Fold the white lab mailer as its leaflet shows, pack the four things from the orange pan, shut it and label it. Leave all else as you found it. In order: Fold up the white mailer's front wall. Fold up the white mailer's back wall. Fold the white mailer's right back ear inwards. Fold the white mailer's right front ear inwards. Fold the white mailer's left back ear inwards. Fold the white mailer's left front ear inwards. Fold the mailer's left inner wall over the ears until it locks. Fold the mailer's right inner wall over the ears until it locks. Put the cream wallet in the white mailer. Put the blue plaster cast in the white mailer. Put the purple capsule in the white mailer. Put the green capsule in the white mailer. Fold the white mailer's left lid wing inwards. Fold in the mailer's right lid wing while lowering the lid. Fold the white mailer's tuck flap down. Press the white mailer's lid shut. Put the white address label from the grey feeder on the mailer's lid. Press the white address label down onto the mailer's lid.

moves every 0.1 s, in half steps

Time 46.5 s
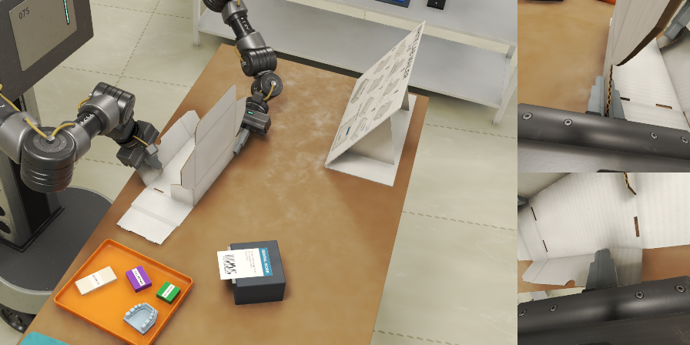C546 R458805547541589520460537416000e416731475 L506810569461539417410502543003e492746669

R510424476478506488510
R514410466468508484500e544368552
R510422462462508482530e547350578
R504454458458508482500e547362600
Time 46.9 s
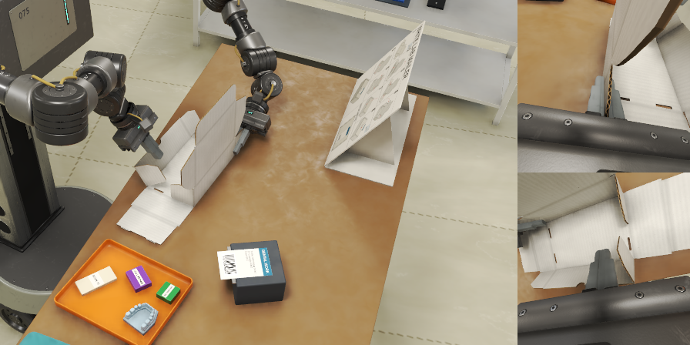C546 R460789541552585498459523412000e423709484 L506810569461539417410502543003e492746669

R498484458456506484540e551398626
R496500458456506486540e551422650
R496500460458506486540e545442658
R498498474472504490536e527468612
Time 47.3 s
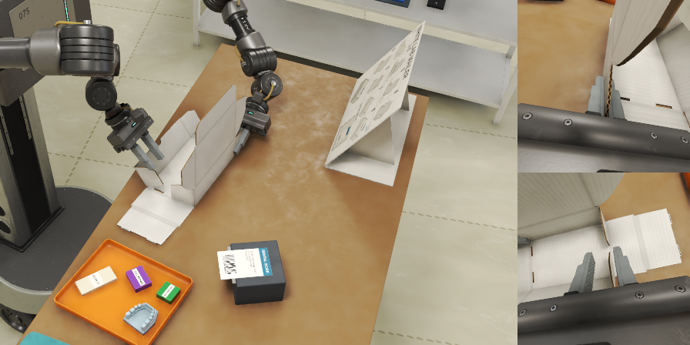C546 R460789533560575473457502410036e433692512 L506810569461539417410502543003e492746669

Re510488550
R498500494
hold
hold
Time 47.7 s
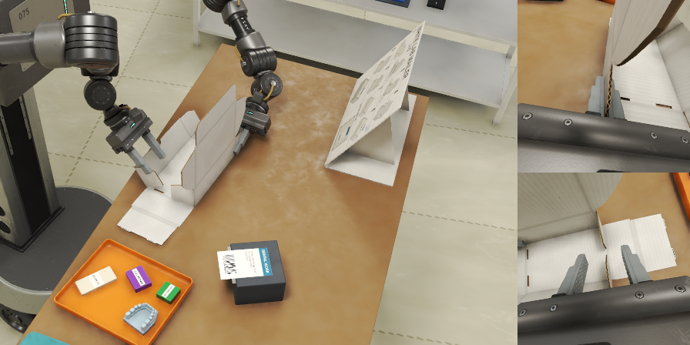C546 R460789532560574471457500410050e434690518 L506810568461539417410502543003e492746669

hold
hold
hold
hold
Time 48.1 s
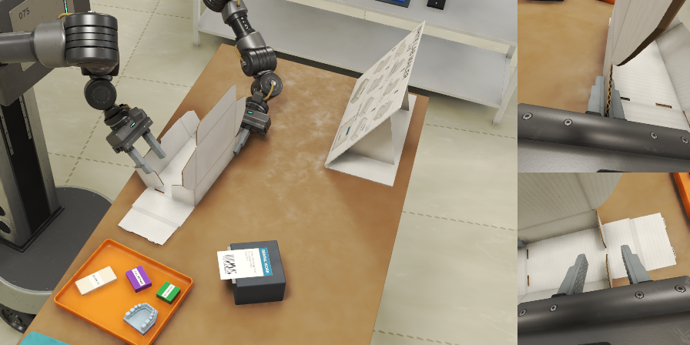C546 R460789532560574471457500410050e434690518 L506810569461539417410502543003e492746669

R504532498e510522510
R510564496e518552508
R514584494
R514580494
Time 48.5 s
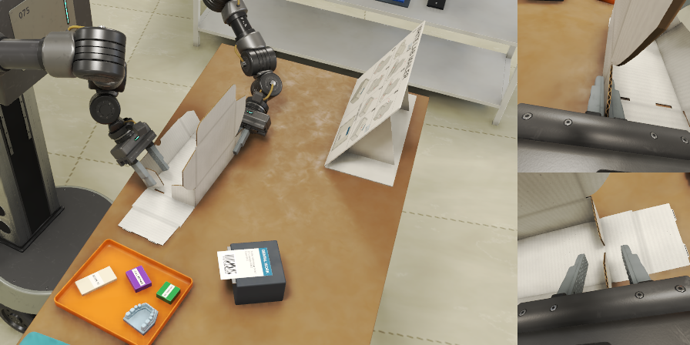C546 R462801531560574471457500410050e436699518 L506810569461539416410502543003e492746669

R510568492
R508550494
R512530494
R518514490
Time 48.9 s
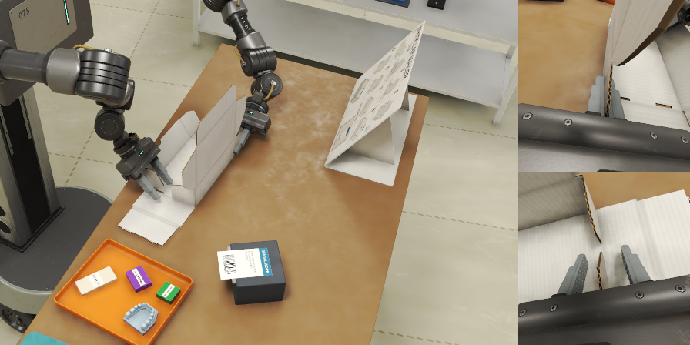C546 R464810530560574471457500410050e438710516 L506810569461539416410502543003e492746669

R524500486
R530492486500500500491
R532492486e490498470
R532492486500500498473e488510462
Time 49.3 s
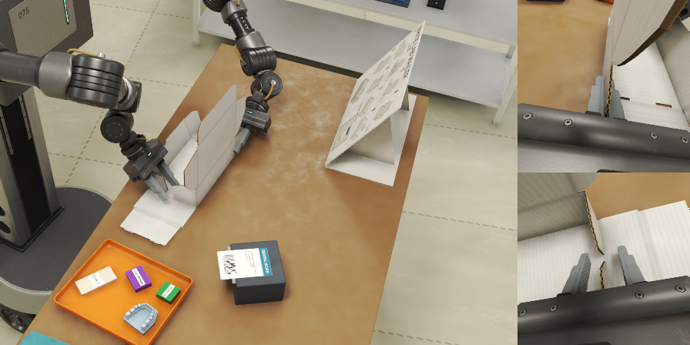C546 R469809528560575472457500410035e436709509 L507810569462539416410503543003e492746669

R526496490e492512474
R522498494498502498472e498508492
hold
hold
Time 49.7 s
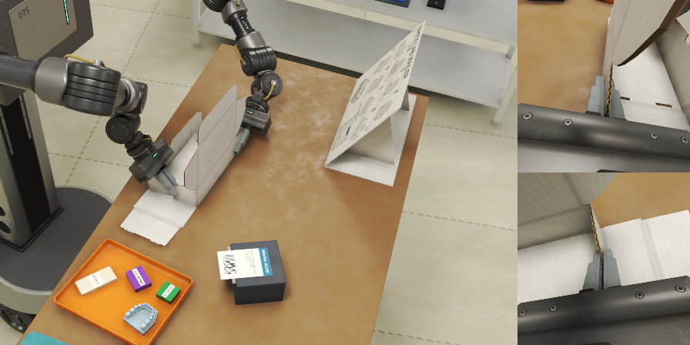C546 R472808527560575472457500410003e434710505 L507810569462539416410503543003e492746669

hold
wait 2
L496500498500500500515
hold
hold
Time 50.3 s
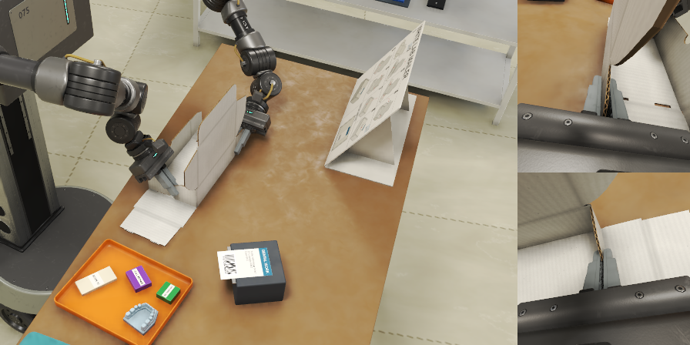C546 R472808527560575472457500410003e434710505 L506810569462539416409502542016e492746669

hold
R502502498
L502500500
L508498514
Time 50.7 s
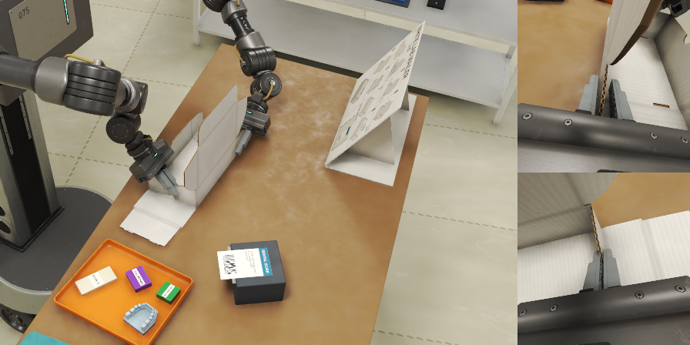C546 R473808527560575471457500410003e434710505 L506810569461539416410502543018e492746669

L520496540502500502500
L529492564502498502500
L533492572502498504500
L533492570506494508495
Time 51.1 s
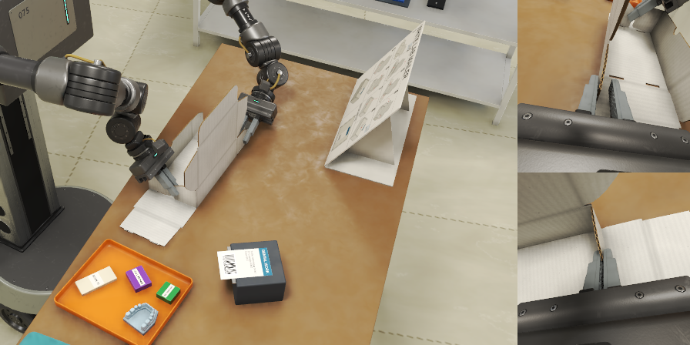C546 R473808527560575471457500410003e434710505 L512808581462539416409500542018e492743675

L535490566514488518500
L534488552522480528492
L526488528528474538500
L518490510534470542500
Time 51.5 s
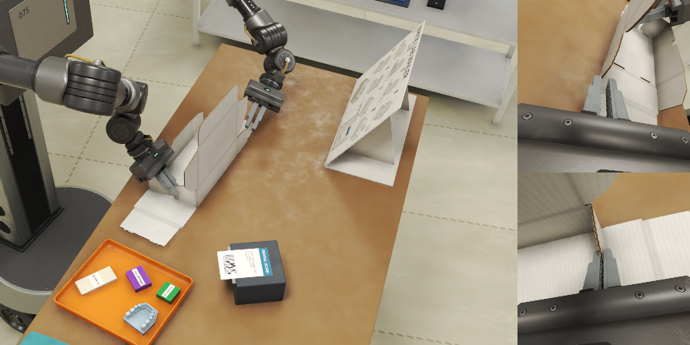C546 R473808527560575471457500410003e434710505 L518806590465545417407474525009e491740681

L514490504536468544500
L516490504536468544491
L516488504534468544500
L514492504534468544500
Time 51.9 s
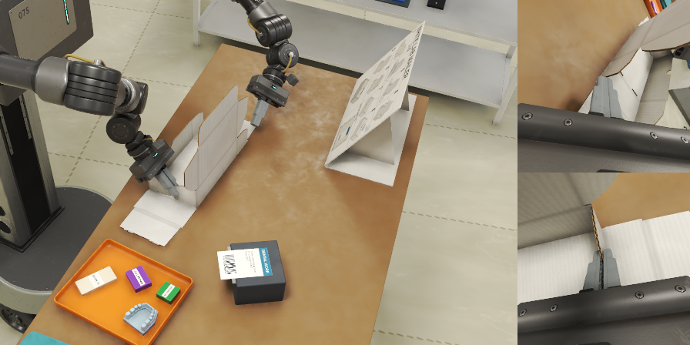C546 R473808527560575471457500410003e434710505 L521804591468554422418444495000e492736681

L512494502536468544500
L508502496536468544500
L506506490536468544500
L506512488536468544500
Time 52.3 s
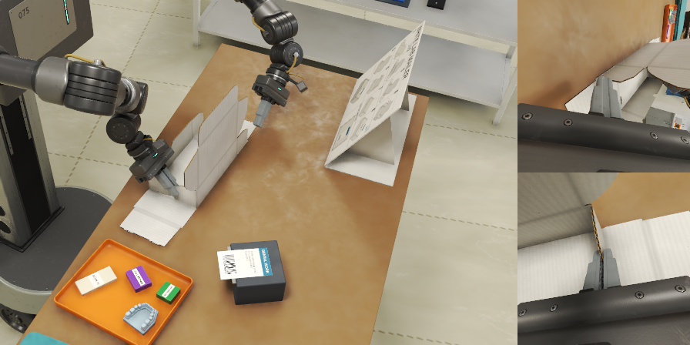C546 R473808527560575471457500410003e434710505 L523804590467562429444426462000e494734675

L504512486536468544500
L490512472532472538500
L467510444522480528500
L446514446510484512500
